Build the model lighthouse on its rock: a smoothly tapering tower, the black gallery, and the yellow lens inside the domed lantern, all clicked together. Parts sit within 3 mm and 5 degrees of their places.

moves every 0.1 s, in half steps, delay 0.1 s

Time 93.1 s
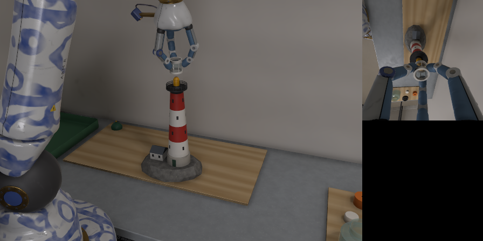C526 R500558456504599513572488569025t500477646i516509646m481511646e461500375

hold
R499510501492500500500
R500520503485500502500
R503524503
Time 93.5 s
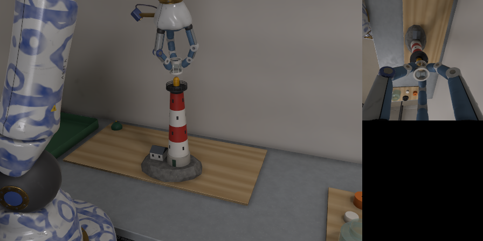C526 R500560456503600509572491569026t500477646i516509646m481510646e465502377

R500524500e516506501
R497524497e510502498
R500522500e506502500
R501516501500500500500e501500501
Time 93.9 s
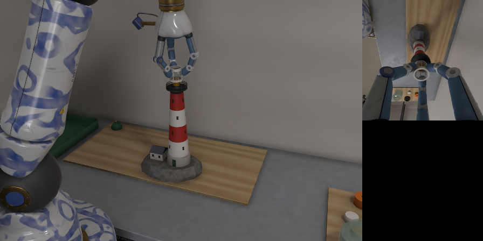C526 R500565456503600506572494569026t500477646i516509646m481510646e467503377

R500512500
R500510500
R500506500
R500502500
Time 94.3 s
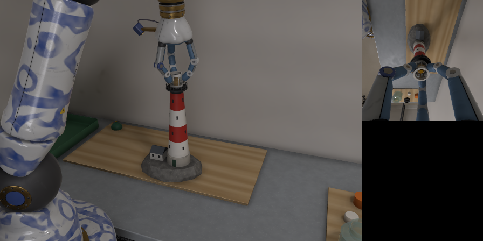C526 R500568456503600506572494569026t500477646i516509646m481510646e467503377

hold
R500500500
hold
Rt500524487i475485483m526483482
R500502500t500529484i470482478m531480477
Rt500529483i469481477m532480476
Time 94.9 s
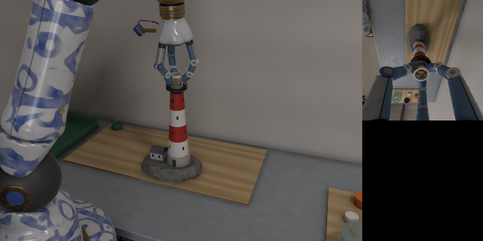C526 R500568457503600506572494569026t500477646i516509646m481510646e467503377

R500504500
R500506500t500532480i465479471m536477470
R500508500t500530483i467480474m534478473
R500514500t500533480i464478469m537476468
R500516500t500536476i461476463m540474462
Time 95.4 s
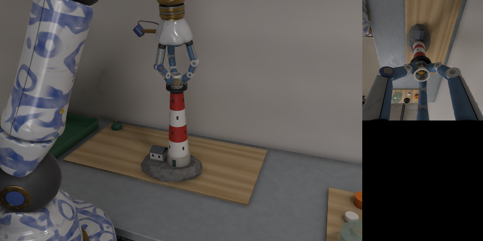C526 R500569457503600506572494569025t500478645i516509646m482511646e467502377

R500520500t500537475i459475461m541473460
R500520500
R501522501t500536476i459476459m542475460
R501522501
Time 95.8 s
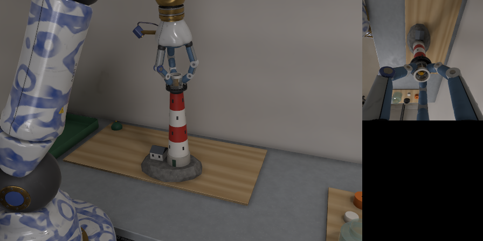C526 R500569456503600506572493569024t500478645i515509645m482511645e467502377

R501522501
hold
hold
R501510501
R500500500
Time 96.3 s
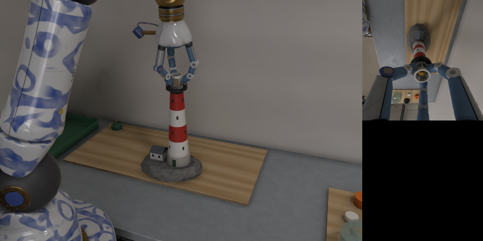C526 R500569456503600506572493569024t500479645i515510645m482512645e467502377

R500498500
R499496499
hold
R500496500
hold
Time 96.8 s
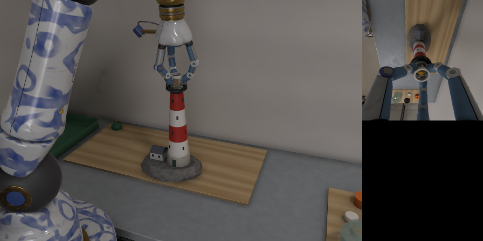C526 R500569456503600506572494569024t500478645i515509645m482512645e466502377

hold
R500500500
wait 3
Rt500532480i463478467m538477468
R499498499t500514494i482489490m518489490
R499496499t500499500i499500500m500500501
Rt500499500i501500500
R500496500t500499499i501500499m500501499
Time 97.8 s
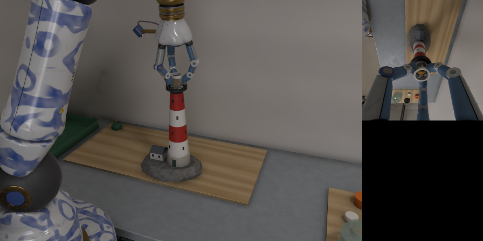C526 R500568456503600506572494569027t500477646i517510646m481512646e466502377

Rt500499499i501500499m499501499
Rt500496500i503502499m497502499
Rt500492501i509505500m493503500
Rt500494501m494502500
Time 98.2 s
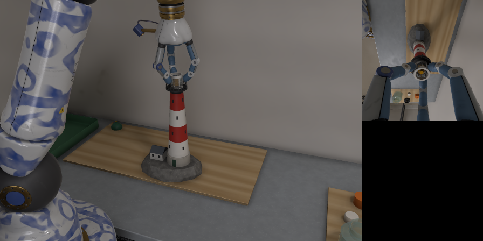C526 R500568456503600506572494569033t500474645i519511646m479514646e466502377

Rt500498501i506503501
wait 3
Rt500499500
hold
hold
R499490501t500495500i504503500m496502500
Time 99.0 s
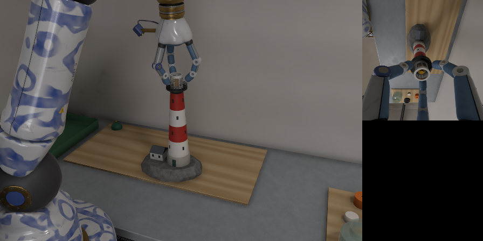C526 R500568456503600506572494569046t500469646i527515646m473516646e466502377

R496478504t500491500i508505500m492504500
R487468518501498499500
R473468532506498497500
R457490553512496492500
